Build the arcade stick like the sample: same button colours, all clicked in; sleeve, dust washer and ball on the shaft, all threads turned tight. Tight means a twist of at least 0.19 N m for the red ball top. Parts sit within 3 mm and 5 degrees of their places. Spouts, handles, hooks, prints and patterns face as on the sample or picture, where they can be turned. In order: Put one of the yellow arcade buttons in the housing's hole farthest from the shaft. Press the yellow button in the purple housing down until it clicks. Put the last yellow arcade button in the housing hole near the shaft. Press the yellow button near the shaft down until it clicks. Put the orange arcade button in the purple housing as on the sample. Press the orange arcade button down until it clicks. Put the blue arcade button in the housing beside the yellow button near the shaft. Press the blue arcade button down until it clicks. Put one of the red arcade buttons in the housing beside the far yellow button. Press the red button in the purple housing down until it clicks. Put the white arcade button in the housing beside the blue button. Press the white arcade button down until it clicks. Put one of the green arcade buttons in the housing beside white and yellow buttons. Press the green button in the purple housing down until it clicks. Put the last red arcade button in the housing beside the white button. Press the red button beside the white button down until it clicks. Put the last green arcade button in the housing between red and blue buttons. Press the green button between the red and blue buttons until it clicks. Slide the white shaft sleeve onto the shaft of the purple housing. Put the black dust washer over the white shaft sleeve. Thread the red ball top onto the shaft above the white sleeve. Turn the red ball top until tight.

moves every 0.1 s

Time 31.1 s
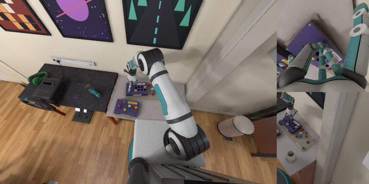C560 R488728402500600500600500496000t500491648i603467637m505501649r494503649l398467638e516591339

R498500498t500518488i495502504
R500495498t500510492i500500499m492495495r508494493l498499498
R506493497t500495497i508497494m501508498r497509499l492497493
R519493493t500485500i512496491m508516498r494514498l491497493
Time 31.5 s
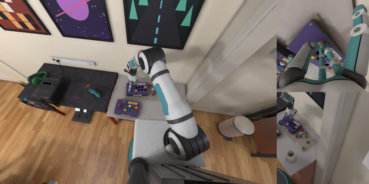C561 R491726399500600500600500496001t500490645i604466636m505503649r492505648l395466636e518588337

R534496489t500485500m509517497r492516500l490497492
R546499485t500489501i506498495m508513499r494511499
R551499483m505508500l497499497
R554499482
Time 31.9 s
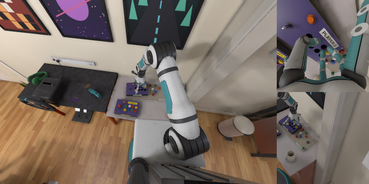C561 R510726394499600501600501496030t500477646i613463629m513518647r486518647l388464630e526581337

R554499482
R554499482r500501500l498499498
R554500483
R552502483
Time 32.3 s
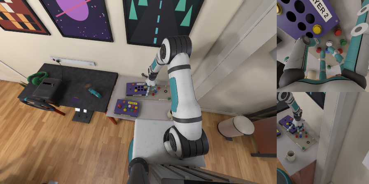C561 R533726387499600501600501496031t500476646i613463629m514519647r486519647l387463629e539575337

R548503484l499500499
R534507488
R519509493
R508507497
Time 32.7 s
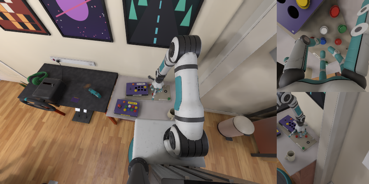C561 R545729383499600500600501495032t500476646i613463629m514519647r486519647l387464629e547575338

hold
hold
hold
R500506499
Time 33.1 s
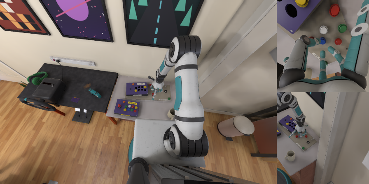C561 R545730383500600500600500496032t500476646i613463629m514519647r486519647l387464629e548575338

R499513500
R499517500
R500516500t500501500m499498500r501499500
R501511499t500504500m497496500r503496500
